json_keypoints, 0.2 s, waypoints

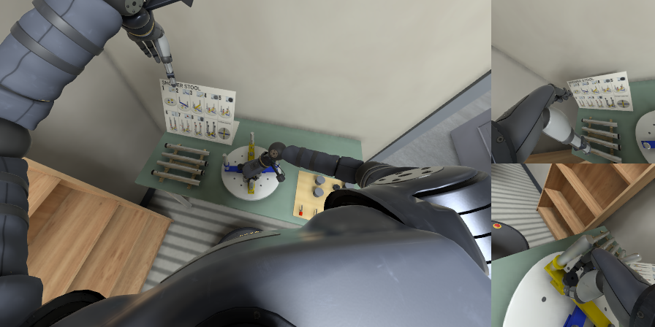R 384 -149 86, 0 0 -100, 9 100 0, 15, tips 14 26 125, 16 66 126, 6 45 69, -10 41 62, -22 40 56. L 603 25 539, 0 0 -100, -100 0 0, 96, tips 15 12 123, 21 -106 124, 4 -106 125, -13 -107 122, -28 -104 102. Base. Head -20 62. Camera 111 -22 820, 44 -16 -88, -34 -94 0
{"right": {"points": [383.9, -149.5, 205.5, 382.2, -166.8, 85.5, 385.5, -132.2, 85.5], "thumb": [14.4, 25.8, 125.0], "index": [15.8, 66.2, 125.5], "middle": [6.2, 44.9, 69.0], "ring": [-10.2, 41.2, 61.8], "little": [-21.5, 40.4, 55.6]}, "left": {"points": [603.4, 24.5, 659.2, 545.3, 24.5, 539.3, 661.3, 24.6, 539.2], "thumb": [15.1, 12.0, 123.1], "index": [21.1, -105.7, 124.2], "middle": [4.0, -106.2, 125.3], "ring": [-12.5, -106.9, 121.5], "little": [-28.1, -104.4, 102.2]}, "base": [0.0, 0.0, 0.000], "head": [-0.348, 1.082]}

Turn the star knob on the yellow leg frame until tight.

{"right": {"points": [383.3, -149.7, 205.6, 381.6, -168.0, 85.7, 385.0, -131.6, 85.6], "thumb": [15.4, 23.8, 124.0], "index": [14.8, 70.2, 125.5], "middle": [6.2, 44.9, 68.2], "ring": [-10.3, 41.2, 61.5], "little": [-21.5, 40.5, 55.2]}, "left": {"points": [603.0, 24.2, 659.4, 545.0, 24.2, 539.5, 661.0, 24.3, 539.4]}, "head": [-0.345, 1.081]}
